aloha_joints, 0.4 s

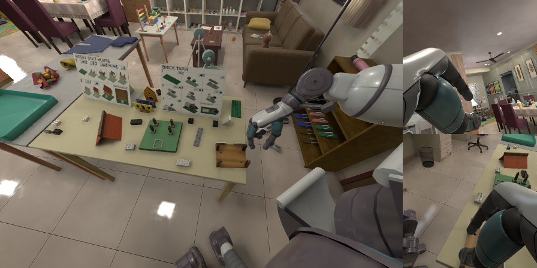R joints 117 111 -108 136 117 -61 -34, 303 -361 201, -35 21 -91, 58 81 -4, 14, tips 21 34 153, 23 82 155, 9 54 93. L joints 67 37 10 125 21 -71 34, 732 430 660, 89 -4 -46, -45 -31 -84, 14, tips 21 -34 153, 23 -82 155, 8 -54 93. Torso joints 462. Base. Head -30 55. Camera 188 -36 650, 50 -29 -82, -50 -87 0
[1.163, 0.651, 0.168, 2.177, 0.375, -1.231, 0.588, 0.12, 0.021, -0.034, 0.153, 0.023, -0.082, 0.155, 0.008, -0.054, 0.093, 2.042, 1.941, -1.888, 2.369, 2.049, -1.068, -0.592, 0.12, 0.021, 0.034, 0.153, 0.023, 0.082, 0.155, 0.009, 0.054, 0.093, 0.462, 0.000, 0.000, 0.000, -0.525, 0.959]

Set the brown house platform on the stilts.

[1.268, 0.710, -0.018, 2.119, 0.532, -1.157, 0.401, 0.12, 0.021, -0.033, 0.153, 0.023, -0.082, 0.155, 0.008, -0.054, 0.093, 2.042, 1.941, -1.888, 2.370, 2.049, -1.067, -0.592, 0.12, 0.021, 0.034, 0.153, 0.023, 0.083, 0.155, 0.009, 0.054, 0.093, 0.462, 0.000, 0.000, 0.000, -0.524, 0.959]
